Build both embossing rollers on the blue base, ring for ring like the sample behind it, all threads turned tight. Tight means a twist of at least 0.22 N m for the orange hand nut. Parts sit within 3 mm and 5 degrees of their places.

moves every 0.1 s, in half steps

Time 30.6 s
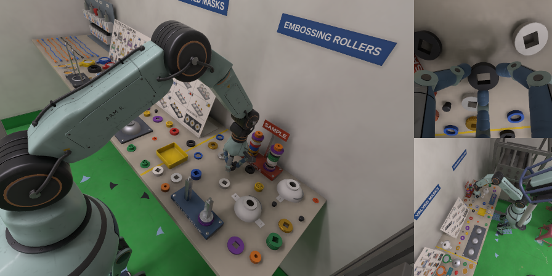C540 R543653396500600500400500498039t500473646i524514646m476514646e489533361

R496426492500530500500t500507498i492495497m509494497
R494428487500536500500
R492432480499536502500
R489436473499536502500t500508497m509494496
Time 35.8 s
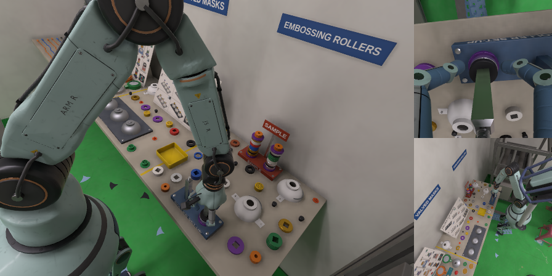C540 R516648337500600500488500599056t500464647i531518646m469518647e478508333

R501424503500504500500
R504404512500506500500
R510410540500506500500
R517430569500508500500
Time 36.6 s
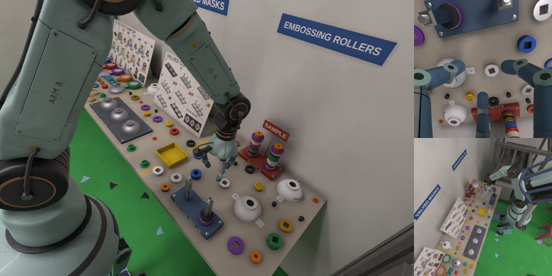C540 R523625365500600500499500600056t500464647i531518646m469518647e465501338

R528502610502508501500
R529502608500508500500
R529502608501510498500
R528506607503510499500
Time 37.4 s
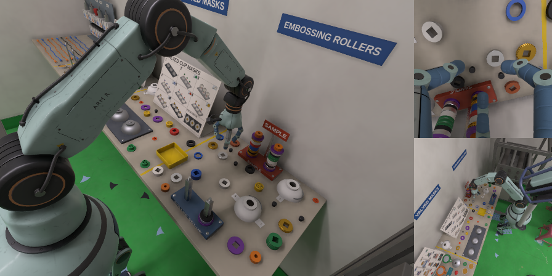C540 R534634410500600499513501599056t500464647i531518646m469518647e478522361

R514592552503510499500
R508600532501508498500
R506586513501506498500
R502566504
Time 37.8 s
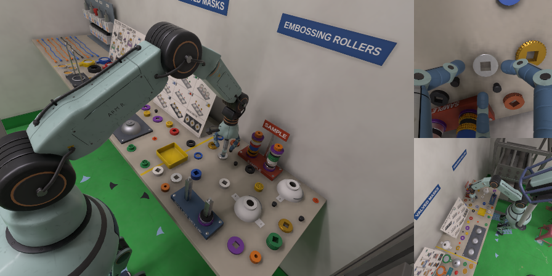C540 R536652416500600499518501598056t500464647i531518646m469518647e484536370

R500534500
R500510500
hold
hold
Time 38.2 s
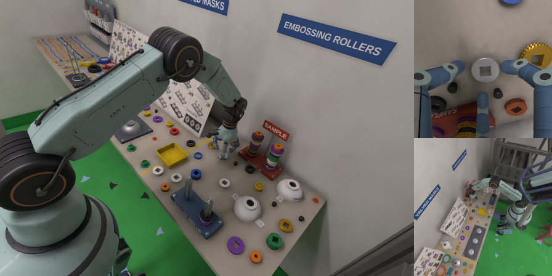C540 R536656416500600500518500598056t500464647i531518646m469518647e485539371

R502514504
R503526509
R502530508
R501524503
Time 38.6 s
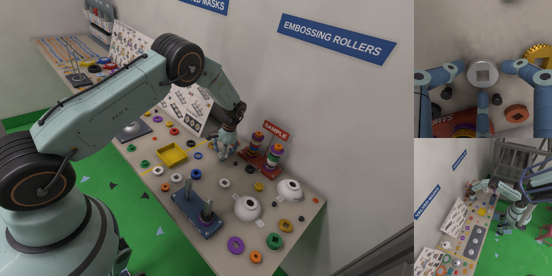C540 R536661418500600500518500598056t500464647i531518646m469518647e486543372

R500514500502500501500
hold
hold
Rt500505500i496498500m505498500
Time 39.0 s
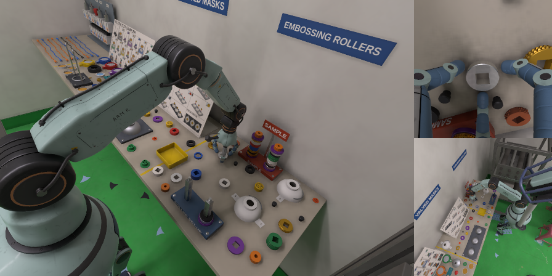C540 R536662418500600501518500598056t500464647i531518646m469518647e487544372

hold
Rt500505500m505498500
Rt500505500i496498500m505497500
Rt500505500i496498500m504497500
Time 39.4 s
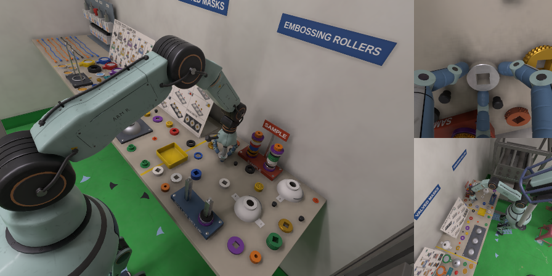C540 R536662418500600501518500598044t500470647i527516646m475515647e487544372

Rt500501500i496498500m504497500
Rt500503499i497498499m504497499
Rt500508497i491494497m510494496
Rt500514495i485491494m516491493
Rt500515495i484491493m517490492
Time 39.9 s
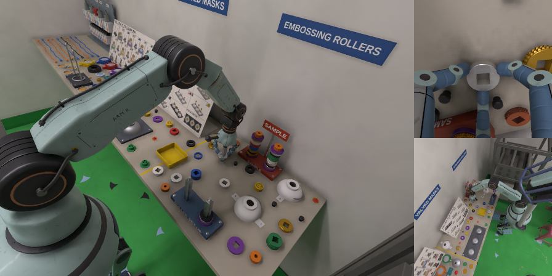C540 R536662418500600500518500598040t500472647i525514646m476514647e487544372

R500496500t500514495
R500474500
R500448500
R499418494500496500500
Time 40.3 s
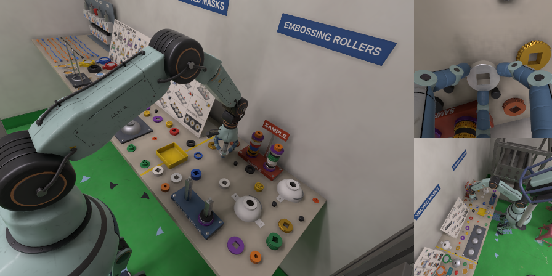C540 R536655417500600501518500598040t500472647i525515646m477514647e485540371

R496400488498494499500
R493394474498492499500
R489398459499490502500
R484414437499490502500
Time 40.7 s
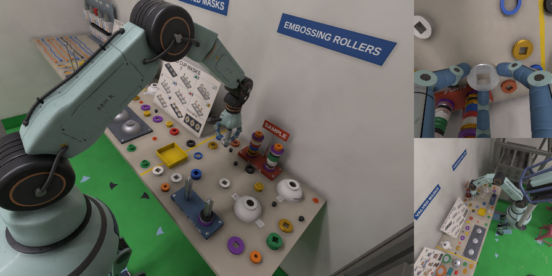C540 R535635412500600500512500599040t500472647i525515646m477514647e479525364

R479428419500490500500
R475448407500490500500
R473466399499490502500
R472482393497490501500
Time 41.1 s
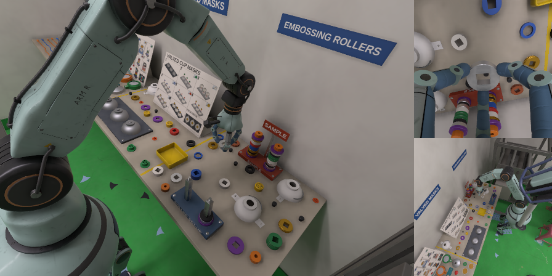C540 R529622389500600501503499600040t500472647i525515646m477514647e471510351

R473492391497490501500
R473498391497490501500
R472500390497490501500
R471500392499490502500
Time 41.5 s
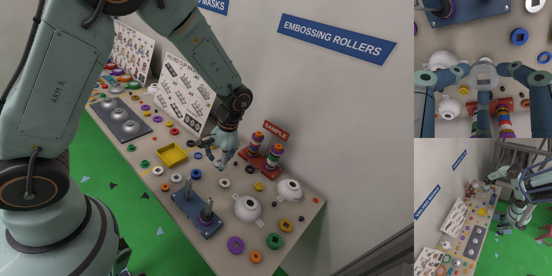C540 R523622365500600500496500600040t500472646i525515646m477514647e464502340

R472500393499490502500
R472500393497490501500
R473502399497490501500
R481506420498492499500
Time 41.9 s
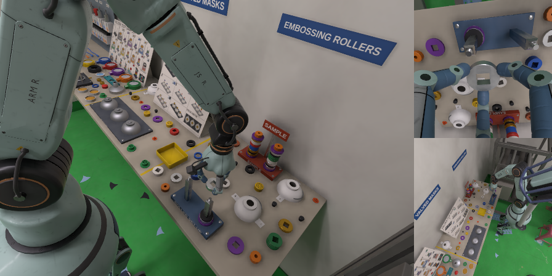C540 R518622343500600501488499599040t500472647i525515646m477514647e459497331

R487510443
R493508471497498501500
hold
hold
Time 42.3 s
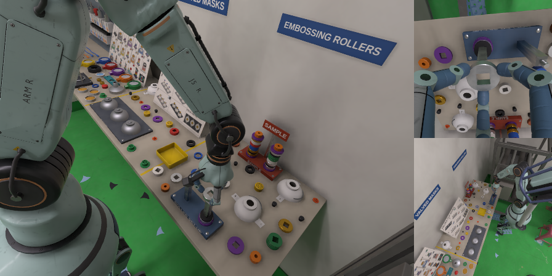C540 R516623338500600500486500599040t500472646i525515646m477514647e458496329

hold
R500510500
R501520498t500513495i485490493
R501524498
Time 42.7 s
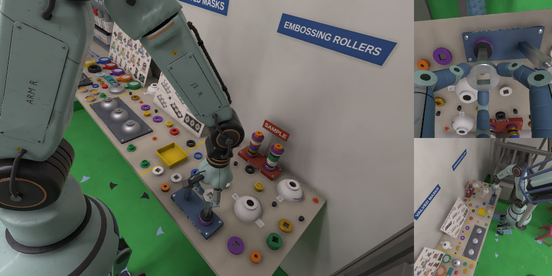C540 R516626337500600500486500599040t500472647i525514646m477514646e460497329

R501522498
R500522500
R500526500
R500536500
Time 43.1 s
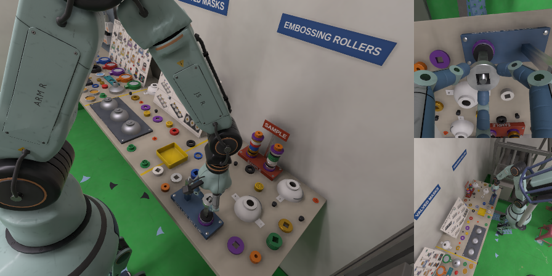C540 R517632337500600500487500599040t500472647i525514646m477514646e464499330

R500550500
R500560500
R500562500
R498554499
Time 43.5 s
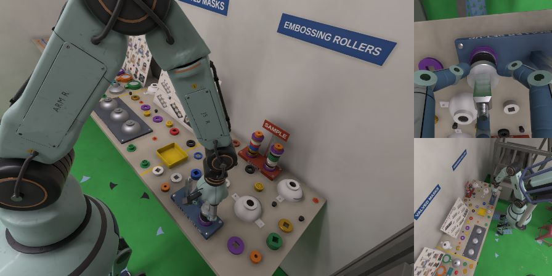C540 R517645337500600500487500599040t500472647i525514646m477514646e474505332

R498542499
R500522500
R500506500
hold
hold
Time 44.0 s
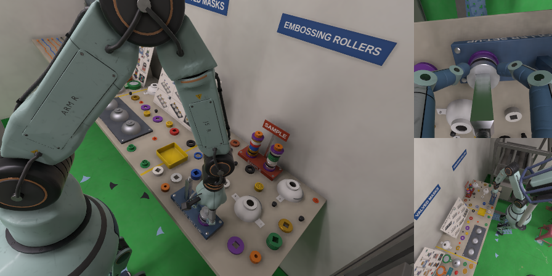C540 R517650337500600500487500599040t500472647i525514646m477514646e478509333

Rt500510497i489493496m511492495
Rt500503499i496497499m504497499
Rt500499500i501500500m499501500
Rt500497500i503502500m497502500
Rt500495500i504502500m496502500
Rt500494500i505503500m494503500
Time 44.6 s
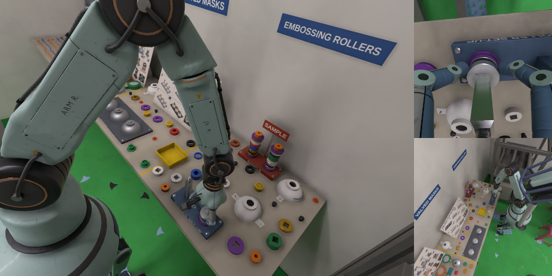C540 R517650337500600500487500599047t500468647i528516646m474516647e478509333

Rt500496500i502502500m496502500
Rt500499500i501501500
R500496500
R500478500
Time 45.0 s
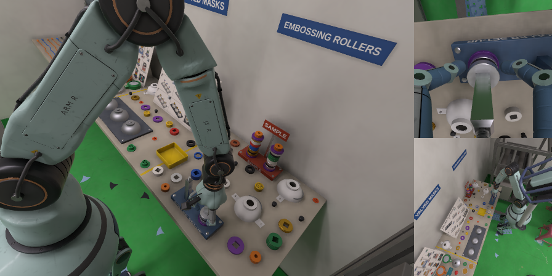C540 R517649337500600500487500599054t500465647i530518647m470518647e478508333

R499454502
R504428508500496500500
R510412518500494500500
R520416542500492500500
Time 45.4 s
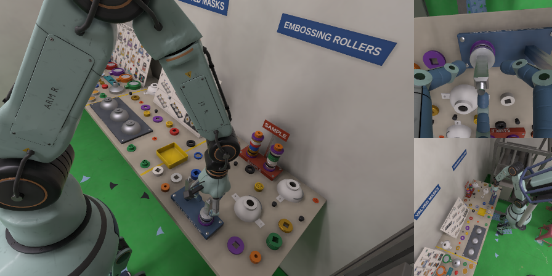C540 R517635339500600500484500599054t500465647i530518647m470518647e467501331

R532436564500492500500
R541464582501492503500
R545490592501492503500
R545512592502492501500
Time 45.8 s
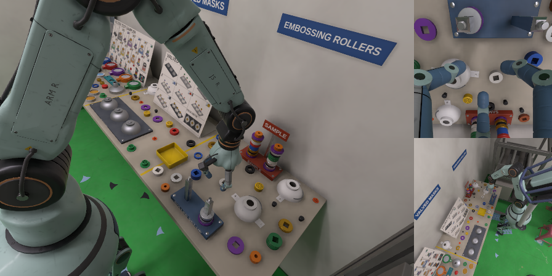C540 R525625356499600499478501598054t500465647i530518647m470518647e466502336

R543530591501492498500
R538554577501490498500
R529574562503490499500
R522590543503492499500
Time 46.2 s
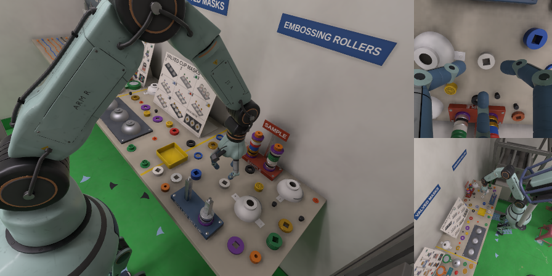C540 R533636373499600499471500596054t500465647i530518647m470518647e477513346

R514592526501492498500
R507580512
R501560503
R498532499
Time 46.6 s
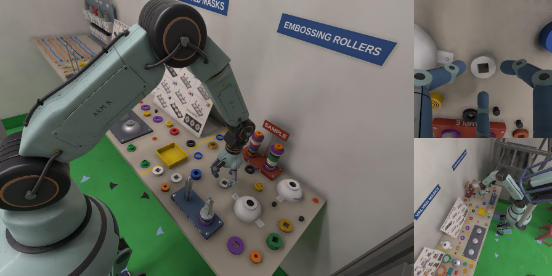C540 R535653377500600499468500595054t500465647i530518647m470518647e486523352

hold
hold
hold
R502516504
